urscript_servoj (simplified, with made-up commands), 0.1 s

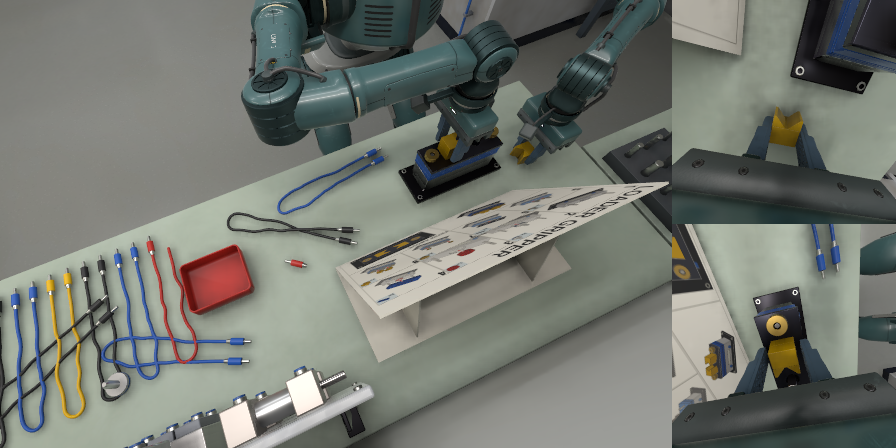R joints 101 22 -87 105 -79 93 -7, 394 -33 113, 0 1 -100, -100 -1 0, 45. L joints 89 44 -91 110 89 -88 -24, 429 168 19, 0 0 -100, -100 -1 0, 31. Torso joints 247. Base. Camera 693 -380 667, -39 13 -91, 40 92 -4
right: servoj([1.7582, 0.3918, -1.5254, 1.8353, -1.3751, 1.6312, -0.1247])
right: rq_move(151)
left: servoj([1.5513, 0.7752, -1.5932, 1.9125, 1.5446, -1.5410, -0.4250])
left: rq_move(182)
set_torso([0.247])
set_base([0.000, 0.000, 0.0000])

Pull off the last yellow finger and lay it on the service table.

right: servoj([1.7553, 0.3933, -1.5268, 1.8360, -1.3787, 1.6289, -0.1259])
left: servoj([1.5484, 0.7752, -1.5951, 1.9112, 1.5441, -1.5384, -0.4261])
left: rq_move(255)
